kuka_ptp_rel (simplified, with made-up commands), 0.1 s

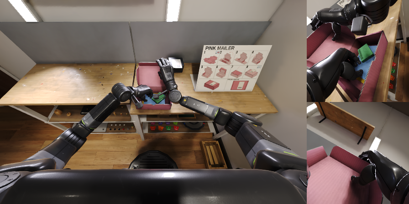R joints 47 29 -71 91 -70 -44 117, 609 -35 180, 89 30 -33, 31 11 94, 54, tips 15 16 124, 22 88 125, 4 83 125, -12 81 122, -28 89 109. L joints 31 26 -42 106 39 -59 1, 472 35 47, 15 -15 -98, -67 71 -22, 19, tips 15 -31 124, 21 -64 126, 4 -64 125, -12 -65 122, -27 -67 109. Torso joints 307. Base. Head 0 54. Camera 76 1 586, 56 0 -83, 0 -100 0

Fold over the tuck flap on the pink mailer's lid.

R: PTP_REL {A1 -0.34, A2 0.46, A3 -0.06, A4 0.80, A5 1.97, A6 0.40, A7 -1.71}
R: GRIP(38.0)
R: SET_thumb({thumb_x 0.2, thumb_y 2.6, thumb_z -0.9})
R: SET_index({index_x 0.1, index_y -2.1, index_z -0.6})
R: SET_middle({middle_x 0.0, middle_y -2.7, middle_z -1.0})
L: GRIP(30.9)
